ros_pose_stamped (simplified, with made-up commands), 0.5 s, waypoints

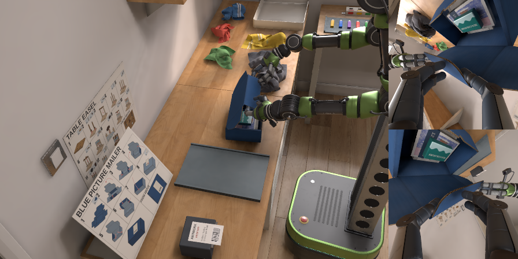R 475 -52 201, 31 86 -41, -82 46 34, 40, tips 0 -31 145, 12 24 146, -12 29 147. L 448 111 200, 57 -71 -41, 63 70 -34, 25, tips 0 21 146, 12 -23 147, -12 -21 146. Base. Camera 138 1261 1221, 34 -64 -70, -92 -38 -10
right_pose: {position: {x: 0.4752, y: -0.0525, z: 0.2011}, orientation: {x: -0.344, y: 0.767, z: 0.390, w: 0.377}}
right_gripper: {position: 0.0403}
right_thumb: {thumb_x: 0.0000, thumb_y: -0.0310, thumb_z: 0.1454}
right_index: {index_x: 0.0115, index_y: 0.0240, index_z: 0.1456}
right_middle: {middle_x: -0.0115, middle_y: 0.0288, middle_z: 0.1465}
left_pose: {position: {x: 0.4475, y: 0.1112, z: 0.2002}, orientation: {x: 0.217, y: 0.811, z: -0.324, w: 0.436}}
left_gripper: {position: 0.0255}
left_thumb: {thumb_x: 0.0000, thumb_y: 0.0209, thumb_z: 0.1458}
left_index: {index_x: 0.0115, index_y: -0.0228, index_z: 0.1467}
left_middle: {middle_x: -0.0115, middle_y: -0.0206, middle_z: 0.1462}
base: {forward: 0.0000, left: 0.0000, turn_left: 0.000}

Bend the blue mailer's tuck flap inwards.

right_pose: {position: {x: 0.4918, y: -0.0622, z: 0.2316}, orientation: {x: -0.084, y: 0.832, z: 0.471, w: 0.281}}
right_gripper: {position: 0.0500}
right_thumb: {thumb_x: 0.0000, thumb_y: -0.0347, thumb_z: 0.1454}
right_index: {index_x: 0.0115, index_y: 0.0324, index_z: 0.1462}
right_middle: {middle_x: -0.0115, middle_y: 0.0329, middle_z: 0.1464}
left_pose: {position: {x: 0.4608, y: 0.1260, z: 0.2313}, orientation: {x: -0.052, y: 0.834, z: -0.418, w: 0.356}}
left_gripper: {position: 0.0514}
left_thumb: {thumb_x: 0.0000, thumb_y: 0.0344, thumb_z: 0.1457}
left_index: {index_x: 0.0115, index_y: -0.0372, index_z: 0.1462}
left_middle: {middle_x: -0.0115, middle_y: -0.0325, middle_z: 0.1463}
base: {forward: 0.0000, left: 0.0002, turn_left: 0.000}
